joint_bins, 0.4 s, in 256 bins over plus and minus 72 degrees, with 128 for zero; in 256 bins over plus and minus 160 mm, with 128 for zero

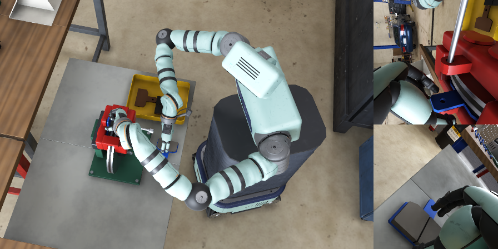R joints 70 50 -70 124 65 -62 46, 427 -15 30, 2 3 -100, 44 90 4, 58, tips 13 4 105, 18 75 105, 4 75 105. L joints 98 41 -50 78 118 -68 -53, 642 -28 302, 61 -27 -75, 39 92 -3, 26, tips 12 -13 105, 12 -66 105, 5 -37 62. Torso joints 140. Base. Camera 622 639 1628, -17 -41 -90, -97 24 7

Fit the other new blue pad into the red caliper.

125 127 127 126 125 130 126 154 128 132 128 127 123 128 128 124 128 128 128 128 128 128 128 128 82 128 128 128 128 128 128 128 128 128 128 128 128 128
